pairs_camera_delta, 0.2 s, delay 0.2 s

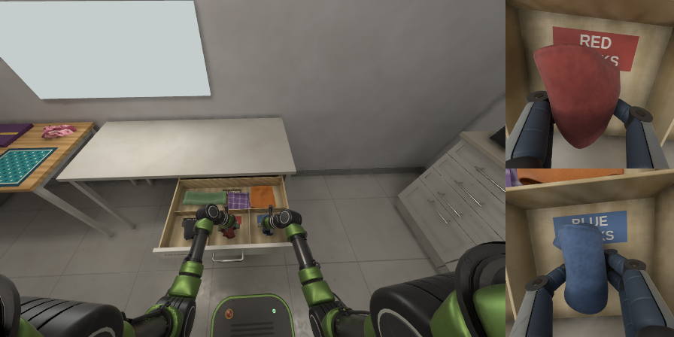R 83 305 934, -2 41 91, 100 -4 3, 13, tips 0 -20 146, 12 11 147, -12 9 147. L -123 320 924, -1 58 81, 100 -3 4, 15, tips 0 15 144, 12 -16 146, -12 -17 146. Base. Head -3 49. Camera 1606, 0 -66 -75

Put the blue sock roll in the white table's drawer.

R: position x=+5 y=+3 z=+3 rotation rx=+0.0 ry=+0.1 rz=-0.1 grip=-13 thumb thumb_x=+0 thumb_y=+5 thumb_z=-1 index index_x=+0 index_y=-5 index_z=-2 middle middle_x=+0 middle_y=-5 middle_z=-2 | L: position x=+1 y=+2 z=+4 rotation rx=+0.1 ry=+0.0 rz=-0.1 grip=-14 thumb thumb_x=+0 thumb_y=-4 thumb_z=-2 index index_x=+0 index_y=+3 index_z=-1 middle middle_x=+0 middle_y=+3 middle_z=-1 | base forward=+0 left=+0 turn_left=+0.0 | head pan=-0.1 tilt=+0.1
